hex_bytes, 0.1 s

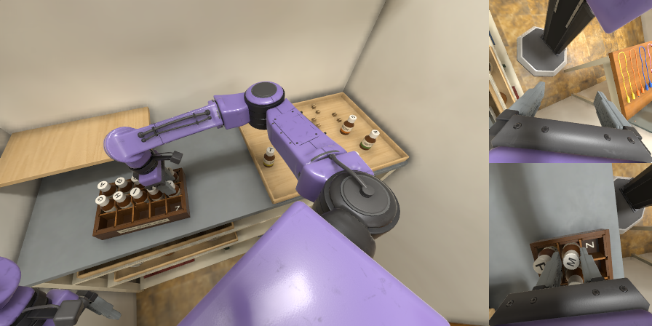R -237 548 296, 17 99 4, 26 0 -96, 37. L -275 476 -75, 35 86 -37, -18 -32 -93, 94. Base. Head -44 55. Camera 642, 0 82 57, 100 0 0

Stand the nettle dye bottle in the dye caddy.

8A17F57288008008009B8800800800800800800000800800800800800
